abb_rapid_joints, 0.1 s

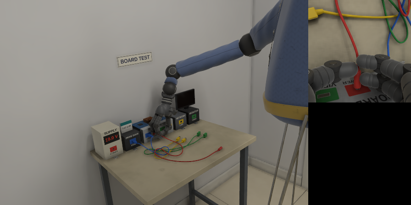R joints 53 47 -73 82 -60 -2 37, 787 -273 41, 7 41 -91, 20 89 42, 0, tips 0 -14 160, 15 4 159, -15 11 160. Torso joints 915. Base. Camera 53 648 585, 60 -74 -29, -79 -60 -10
MoveAbsJ [53.3,47.0,-73.1,81.9,-60.1,-2.3,37.3], vmax, fine, tool0;
g_MoveTo 0.0;
Set_thumb [0.0,-14.3,160.0];
Set_index [15.2,4.3,159.4];
Set_middle [-15.2,10.9,159.7];
Set_torso [915.1];
Set_base [0.0,0.0,0.0];

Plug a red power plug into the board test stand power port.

MoveAbsJ [54.0,46.6,-72.9,80.7,-60.1,-2.0,36.6], vmax, fine, tool0;
Set_thumb [0.0,-9.9,157.4];
Set_index [15.2,2.6,159.2];
Set_middle [-15.2,8.1,158.1];
